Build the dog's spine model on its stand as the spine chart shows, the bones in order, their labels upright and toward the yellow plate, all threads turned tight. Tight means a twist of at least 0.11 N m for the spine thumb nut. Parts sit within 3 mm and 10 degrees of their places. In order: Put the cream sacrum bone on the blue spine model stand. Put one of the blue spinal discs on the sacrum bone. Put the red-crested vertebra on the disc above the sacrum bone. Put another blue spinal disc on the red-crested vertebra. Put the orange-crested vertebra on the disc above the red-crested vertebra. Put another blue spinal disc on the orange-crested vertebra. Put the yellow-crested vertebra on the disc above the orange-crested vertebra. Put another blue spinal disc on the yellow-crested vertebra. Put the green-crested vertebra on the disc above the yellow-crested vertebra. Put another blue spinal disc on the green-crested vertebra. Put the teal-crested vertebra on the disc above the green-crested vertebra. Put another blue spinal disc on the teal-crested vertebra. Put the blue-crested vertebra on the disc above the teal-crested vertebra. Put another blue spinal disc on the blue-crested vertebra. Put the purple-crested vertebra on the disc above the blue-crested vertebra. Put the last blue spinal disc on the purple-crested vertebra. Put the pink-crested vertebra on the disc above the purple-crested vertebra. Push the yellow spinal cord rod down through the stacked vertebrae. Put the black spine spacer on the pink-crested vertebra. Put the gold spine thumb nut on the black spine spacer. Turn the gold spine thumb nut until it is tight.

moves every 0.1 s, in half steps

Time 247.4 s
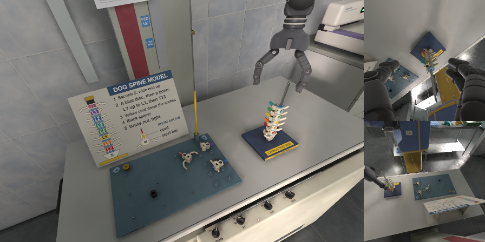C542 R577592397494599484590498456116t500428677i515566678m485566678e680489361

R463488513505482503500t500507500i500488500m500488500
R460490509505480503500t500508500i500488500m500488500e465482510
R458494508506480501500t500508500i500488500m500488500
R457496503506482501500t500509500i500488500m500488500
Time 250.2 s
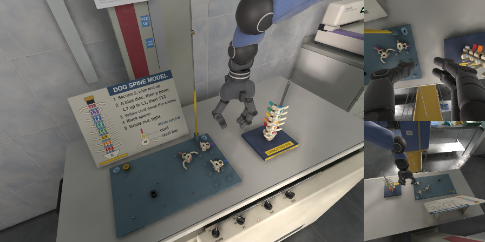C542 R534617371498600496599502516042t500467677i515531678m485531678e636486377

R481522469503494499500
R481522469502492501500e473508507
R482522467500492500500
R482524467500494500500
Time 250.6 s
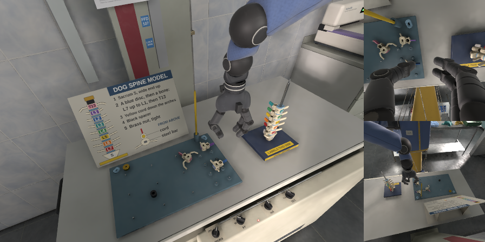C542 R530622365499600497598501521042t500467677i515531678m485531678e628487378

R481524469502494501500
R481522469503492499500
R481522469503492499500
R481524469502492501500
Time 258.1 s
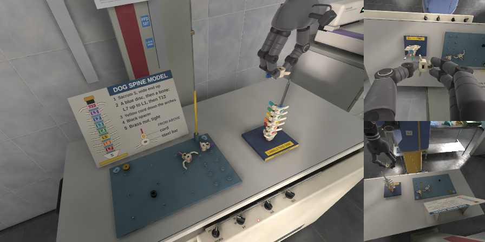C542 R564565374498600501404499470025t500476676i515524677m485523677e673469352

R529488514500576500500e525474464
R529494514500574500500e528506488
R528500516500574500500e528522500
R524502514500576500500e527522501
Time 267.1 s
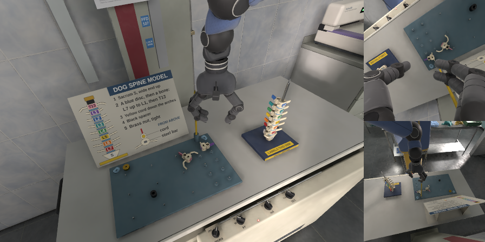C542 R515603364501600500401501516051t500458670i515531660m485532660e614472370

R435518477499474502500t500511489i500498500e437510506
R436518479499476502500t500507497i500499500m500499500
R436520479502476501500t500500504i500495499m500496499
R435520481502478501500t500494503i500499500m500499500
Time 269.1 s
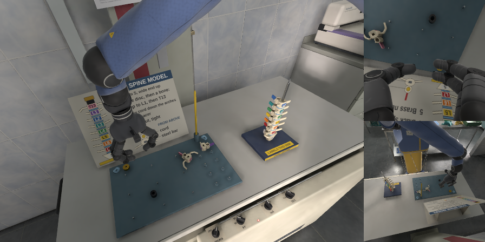C542 R446629351501600500415500447035t500470659i515528660m485528660e543489358

R437526494502484501500
R436526496502484501500
R436526496502484501500e445548483
R437526497502484501500e450560490
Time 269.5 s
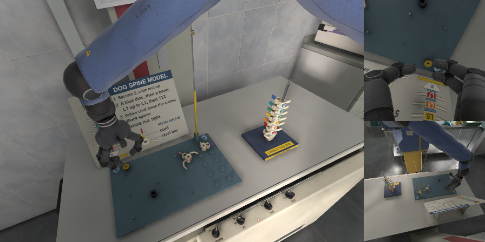C542 R434634351501600499422500438035t500470659i515528660m485528660e531496353

R438526499501482503500e451568493
R443526500501482503500e456568493
R451524497502482501500e463562493
R467518497502484501500e472546493
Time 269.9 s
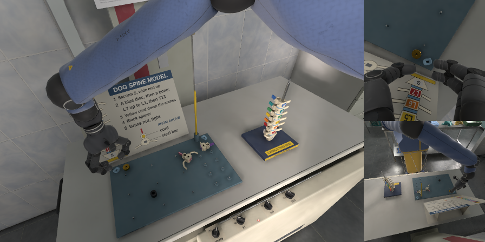C542 R420641351500600499432500427035t500470659i515528660m485528660e521509351

R480512498502486501500e482530495
R491506500e491522500
Re496512500
hold
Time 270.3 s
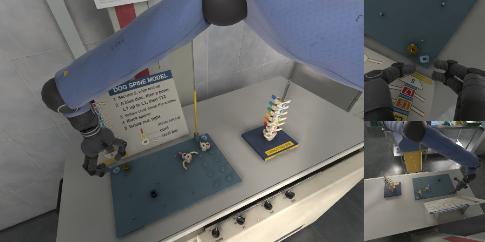C542 R417643351500600500436500423035t500470659i515528660m485528660e519513350

hold
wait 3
R503498499
hold
hold
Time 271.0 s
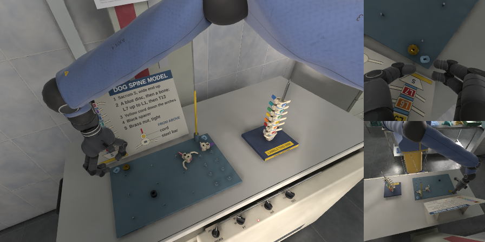C542 R417643351500600500436500423035t500470659i515528660m485528660e520512351

hold
R501508494
R500520491500502500500
R502528492
R502530497
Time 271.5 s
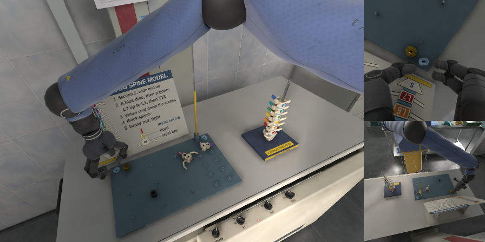C542 R417647350500600500435500424035t500470659i515528660m485528660e519515351

R501526498
R501520498e496532507
R501514498e499536511
R501508498e500530509
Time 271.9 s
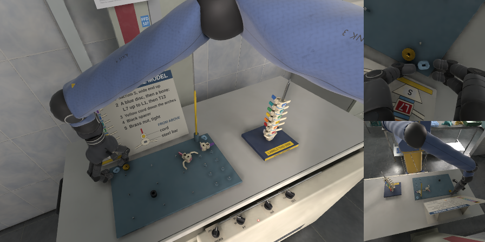C542 R417652350500600500435500424035t500470659i515528660m485528660e519521353

R501502498e498518503
hold
hold
Rt500505500i500495500m500496500
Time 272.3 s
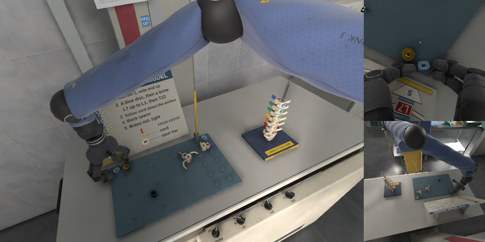C542 R417653350500600500435500424035t500470659i515528660m485528660e519522353

R501498498
Rm500495500
Rt500503500i500495500m500496500
Ri500496500m500496500
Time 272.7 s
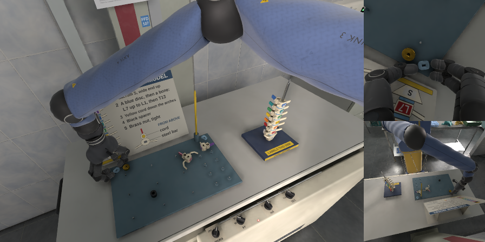C542 R417653351500600500435500424026t500475659i515523660m485523660e519522353

Rt500503500i500496500m500496500
Rt500503500i500495501m500496501
Rt500504500m500496501
Rt500504500i500495500m500495500
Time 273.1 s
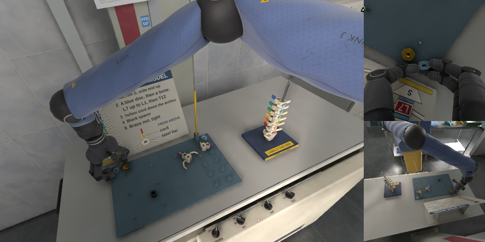C542 R417652350500600500435500424018t500478659i515518661m485518660e519522353

Rt500499500i500500499m500495500
Rt500499499i500500499m500495500
Rm500495500
Rm500495500
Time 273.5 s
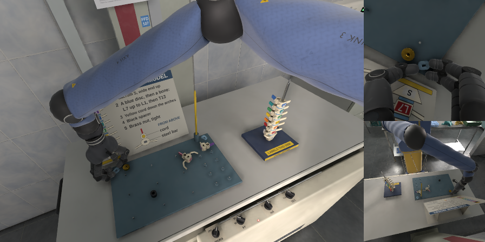C542 R417652350500600500435500424016t500477659i515518660m485513660e519522353

Rm500495500
Rm500495500
Rt500504499i500498499m500499499
R501494498t500506499i500496499m500499499
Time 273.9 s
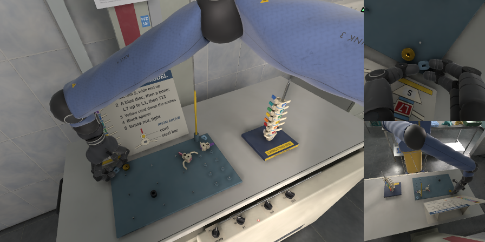C542 R417652350500600500435500424013t500478659i515518660m485508660e519522353

R501490498t500507498i500495498m500498498
R501480498
R502474497t500506497i500493497m500498499
R501468498
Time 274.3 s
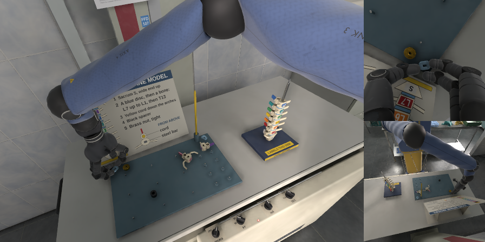C542 R417649350500600500435500424011t500479659i515519661m485506658e520520353

R501466498
R501466498t500504498i500495498m500501500
R499472497t500503499i500496499m500502501
R499484497
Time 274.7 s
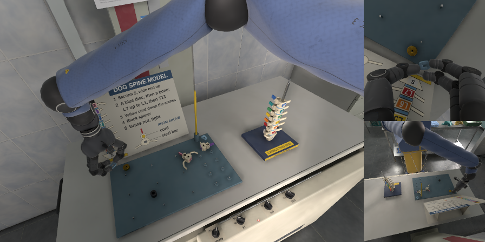C542 R417643350500600500435500424011t500479659i515519661m485507659e521516353

Ri500495498
R501498498
hold
R503494499
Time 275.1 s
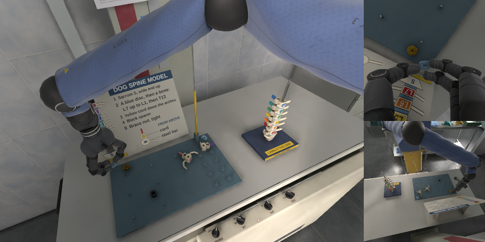C542 R417643350500600500435500424011t500479659i515519661m485508659e521516353

R512480500500510500500
R526462503500520500500
R548448509500524500500
R566442514500524500500t500503498e562462537
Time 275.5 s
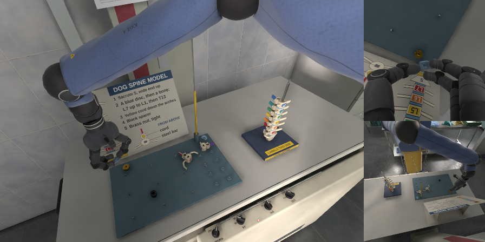C542 R424634352500600500426500433011t500479659i515519661m485508659e527512357

R579440515498522499500
R586440515498520499500t500504498i500494498m500499500
R591442515498518499500
R591444515499516497500t500505497e581464535
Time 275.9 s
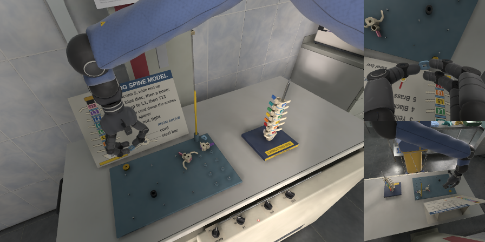C542 R442622355499600500417499445011t500479659i515519661m485507659e545503367

R589444514499514497500i500494497m500499499e580462529
R589446514499512497500i500493497m500499499e583468529
R591448515499512497500e586470526
R593448514499510497500e587450513
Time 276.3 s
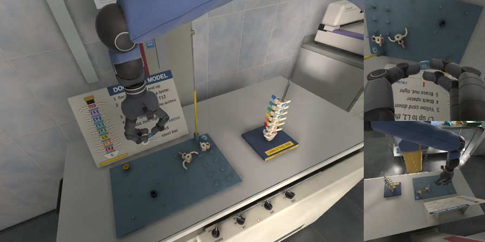C542 R462611359499600501412500453010t500480659i515519661m485507658e564495373

R593448514499510497500e585434500
R592448513498510499500e589446502
R594452512497510498500e594468510
R595454515499508497500e595476511
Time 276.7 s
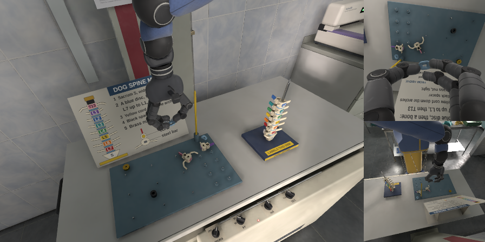C542 R482601362499600500409499459010t500480659i515519661m485506658e584483374

R594456517499508497500e596478506
R595456515499508497500e597480504
R596458513499508497500e598484501
R595458515499508497500e596466486
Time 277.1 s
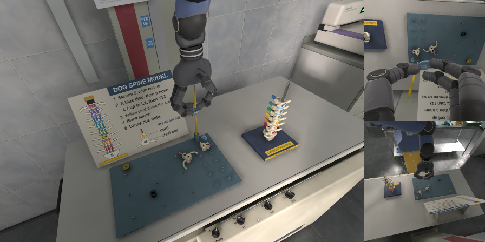C542 R502592366499600500407499464010t500480659i515519661m485506658e606478374

R597462516499508497500e595454474
R595462515498506499500e596466477
R597464516499506497500i500494497e601486484
R598466519499506497500i500493497e600498486
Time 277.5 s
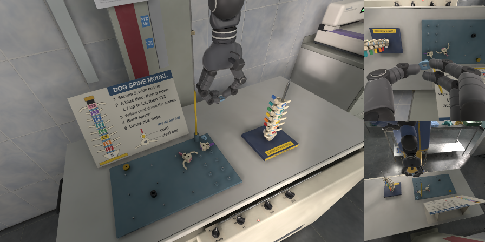C542 R521586369499600500405499468010t500480659i515519661m485506658e628471369

R598468519499506497500e599500483
R599472517499506497500e600502481
R599474517499506497500e599508480
R599474520499504497500e598512478
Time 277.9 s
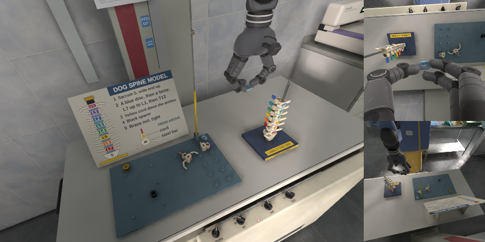C542 R545579374499600500404499473010t500480659i515519661m485506658e650472364

R599478520499504497500e596516477
R599480520501504498500e594518473
R598482521501506498500e592522472
R592486520e582524473
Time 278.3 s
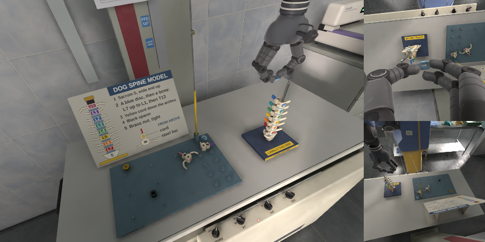C542 R564576379499600500403499476010t500480659i515519661m485506658e671476358

R576492516e561508470
R558496512500502496500e541492468
R535498506e528494479
R520500502501502498500t500504498i500494497e518504492
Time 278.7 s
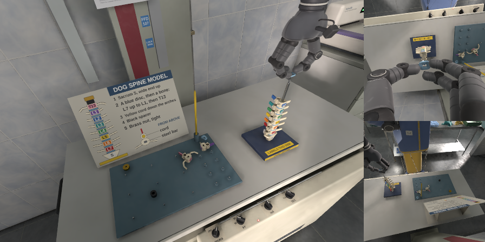C542 R577576382500600499403499478010t500480659i515519661m485506658e681476352

R509500500
Rt500502499i500495498m500501501
R501498498501500498500
hold
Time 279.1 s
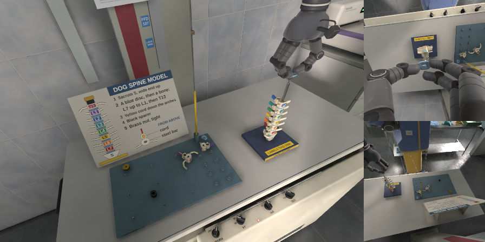C542 R578576382500600500402500478011t500479659i515518661m485507659e682476352

hold
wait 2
R498498496
R496496495
hold
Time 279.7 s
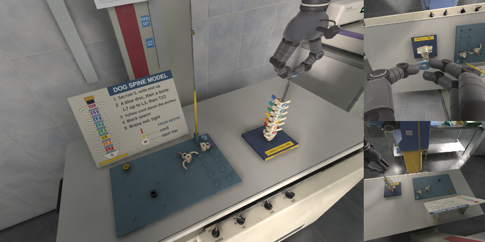C542 R578576382500600500402500478011t500479659i515518661m485507659e682476352

hold
hold
R498506496500502500500
R498514496
R498516496500502500500
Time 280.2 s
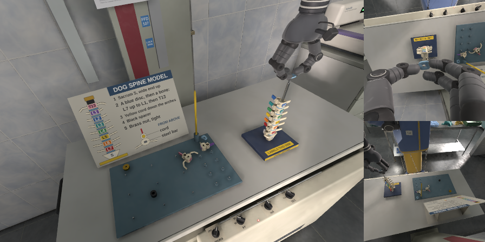C542 R578577382500600500402500479011t500479659i515518661m485507659e681477353

R499514497
R499512497
R499512497
hold
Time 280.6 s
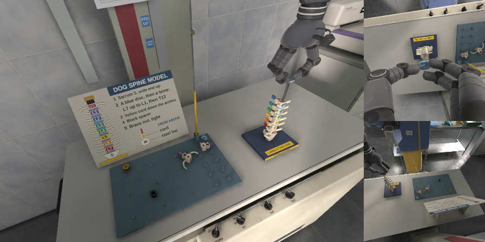C542 R578581382500600500402500479011t500479659i515518661m485507659e681478354

hold
hold
R499512495i500496498m500501500
R498530496e504516509
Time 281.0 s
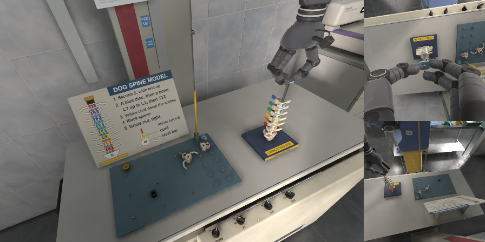C542 R578582382500600500402500479011t500479659i515518661m485507659e681479354

R499552497e503526515
R499566497e504534521
R500564496e503534520
R499546497e505526515
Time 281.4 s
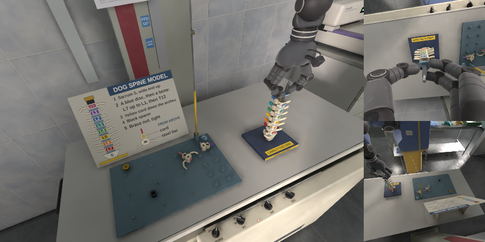C542 R578595382500600499402500479011t500479659i515518661m485508659e680484358

R500528496t500503498e506520510
R499516495e506514506
hold
R499500497t500504498i500495498m500499500
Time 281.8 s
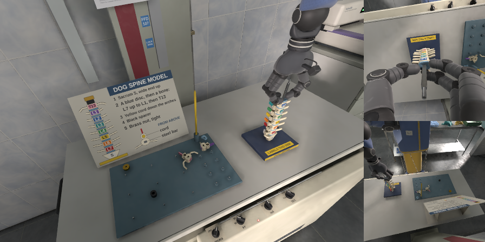C542 R578600382500600500402500479011t500479659i515518661m485508659e680486360

hold
hold
Rt500502499i500497499
Rt500499500i500499500m500501500
Rt500498500i500502500m500502500
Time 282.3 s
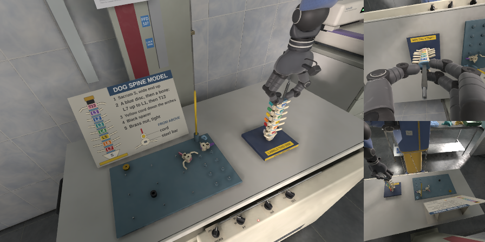C542 R578600382500600500402500479011t500479659i515518661m485507659e680486360

Rt500497500i500503500m500504500
Rt500496500i500505500m500505500
Rt500492500i500509500m500516501
Rt500494500m500516501
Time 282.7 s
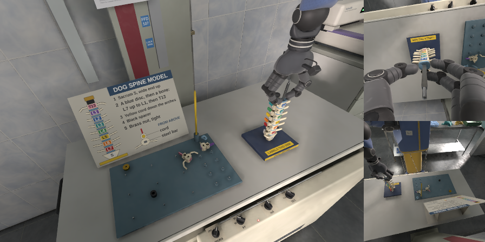C542 R578600382500600500402500479023t500474659i515524661m485514659e680486360

Rt500497499i500504499m500513501
hold
hold
hold
hold
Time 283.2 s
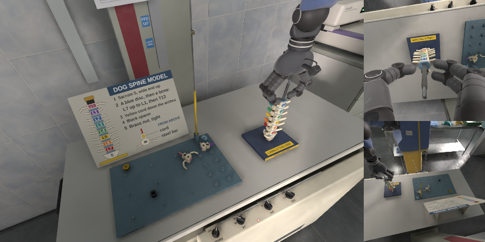C542 R578600382500600500402500479034t500471658i515528660m485527660e680486360

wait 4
R499490497
R499480497
R499464497
R498444496
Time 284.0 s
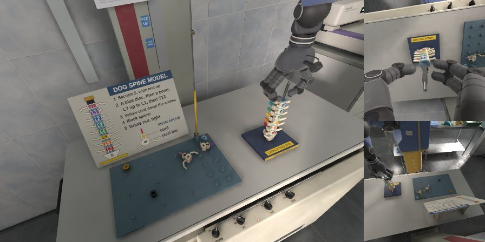C542 R578597382500600500402500479034t500471658i515528660m485527660e681485358

R498432496e506476481
R498428496e506472478
R498428496e505474480
R499430497e505476480
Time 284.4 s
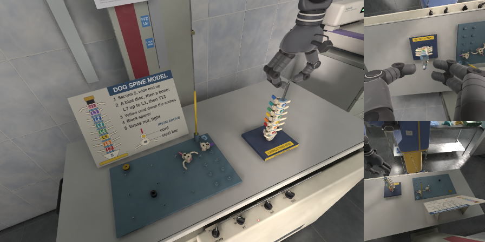C542 R578582382500600500402500479034t500471658i515528660m485527660e682479354

R498444499e502480485
R498472499
R499492497
hold
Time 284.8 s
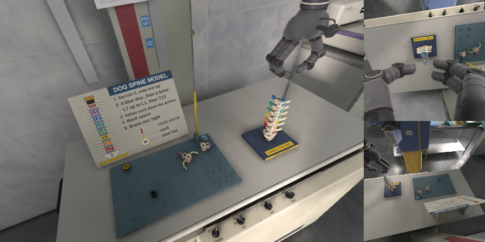C542 R578575382500600500402500479034t500471658i515528660m485527660e682476352

hold
R498482496
R498466496
R498464496
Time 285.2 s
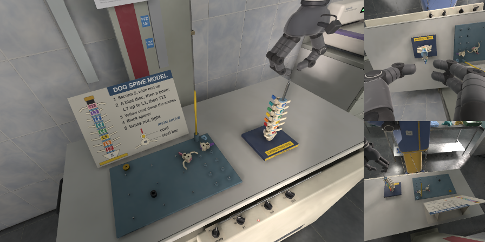C542 R578572382500600500402500479034t500471658i515528660m485527660e681474351

R499474497
R499486497
hold
hold
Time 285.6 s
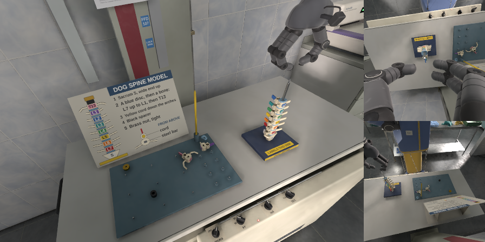C542 R578569382500600500402500479034t500471658i515528660m485527660e681473350

Rm500501500
Rt500493508i500507507m500508507
Rt500475518i500527517m500527517
Rt500454519i500548518m500548518
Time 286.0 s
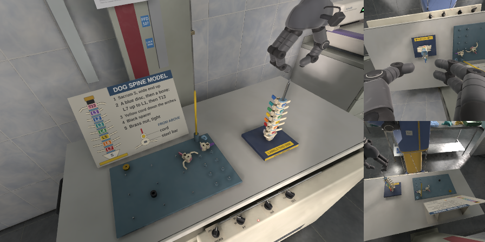C542 R578569382500600500402500479053t500461668i515537669m485537669e681473350

Rt500453510i500552509m500552509
Rt500467501i500535501m500535501
Rt500481497i500517498m500517498
hold
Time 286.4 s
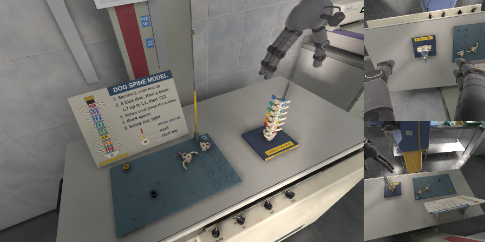C542 R578569382500600500402500479150t500415678i515588679m485588679e681473350

hold
R487486495502502501500t500504500i500495500m500496500
R472476493501504503500t500512500i500488500m500488500e488486498
R451476488501506503500t500512500i500488500m500489500
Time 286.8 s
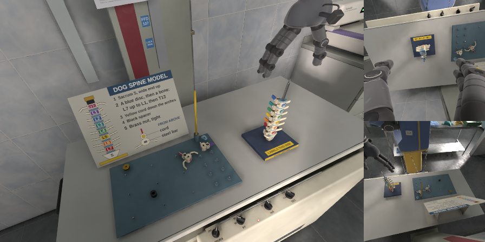C542 R575567382499600500402499481147t500415677i515584679m485585679e680471350

R437486485t500509499i500489499m500490499
R429504483502502501500t500506500i500489500m500489500
R429516480502502501500t500506500i500489500m500489500e452494523
R435528477501502503500t500506500i500488500m500488500e457500524
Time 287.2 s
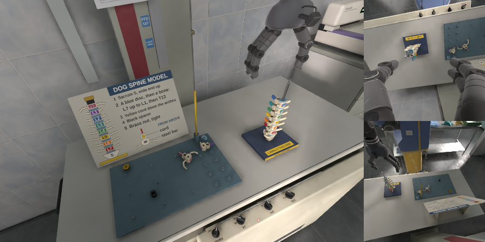C542 R561567379499600501401499483122t500425677i515569678m485570678e668468354

R440538475501502503500t500507500i500488500m500489500e459508527
R448548475501502503500t500507500i500488500m500489500e462516531
R451552477t500508500i500488500m500488500e463520532
R456556477t500508500i500488500m500488500e465522533
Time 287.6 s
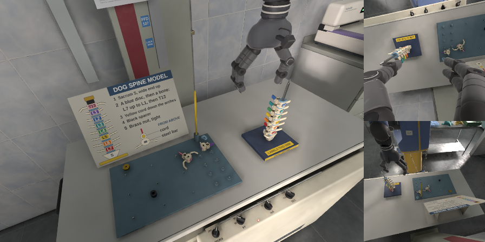C542 R550576375499600501401499485102t500433677i515557678m485558678e657468359

R459560479501500503500t500509500i500495500m500489500e466526531
R463562481t500509500i500495500m500495500e468528532
R467564481501502503500t500510500m500496500e466530531
R468564484t500509500i500497500
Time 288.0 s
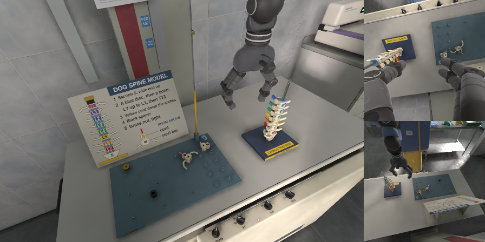C542 R541591371498600502401498485079t500445677i515547678m485547678e647473366

R468566484t500501500i500497500m500496500
R467566486t500509499i500490499m500490499
R468566487t500503500i500498500m500498500e460534530
R469564489t500512498i500494499m500495499e459532527
